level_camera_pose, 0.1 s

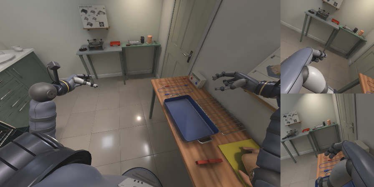R 395 307 375, -75 57 32, 26 -18 95, 58, tips 15 12 124, 24 85 126, 6 85 125, -10 40 65, -21 39 59. L -278 336 430, 70 51 51, 62 -6 -78, 96, tips 15 12 123, 21 -106 124, 4 -106 125, -13 -107 122, -28 -104 102. Base. Camera 1533, 0 72 70, 100 0 0
R599577344425557532526482595058t500500500i500500500m500500500r500500500l500500500 L430584357570551551562494422096t500500500i500500500m500500500r500500500l500500500 B500500500

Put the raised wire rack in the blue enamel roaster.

R602584344434569529522480596056t500496500i500501500m501500500r500500501l500500501 L433597358562556555564505423096
